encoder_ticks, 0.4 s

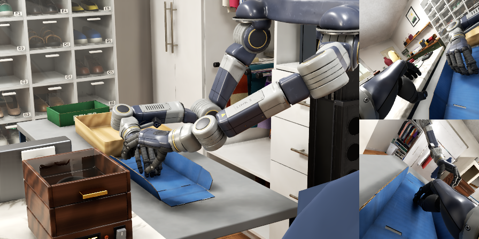R joints 12 36 -11 56 72 -94 -91, 521 -65 872, 1 48 -88, -1 88 48, 0, tips 14 55 120, 25 48 123, 3 53 125, -12 51 122, -28 53 110. L joints 37 86 -120 72 29 23 60, 619 62 962, 30 -48 -82, -48 67 -57, 47, tips 15 -16 125, 21 -78 125, 4 -78 125, -12 -79 121, -27 -80 109. Torso joints 605. Base. Camera 1221 1448 1466, -45 -86 -25, -88 47 -2
2189,2457,1928,2685,2869,977,1012,0,14,55,120,25,48,123,3,53,125,-12,51,122,-28,53,110,2474,3031,686,2865,2381,2310,2729,47,15,-16,125,21,-78,125,4,-78,125,-12,-79,121,-27,-80,109,605,0,0,2048

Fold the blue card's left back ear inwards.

2187,2450,1924,2674,2858,983,1004,0,10,44,124,26,51,124,4,50,125,-12,51,122,-28,53,110,2412,3002,652,2656,2332,2568,2755,49,15,-15,125,21,-79,125,4,-79,125,-13,-80,121,-27,-82,109,605,0,0,2048
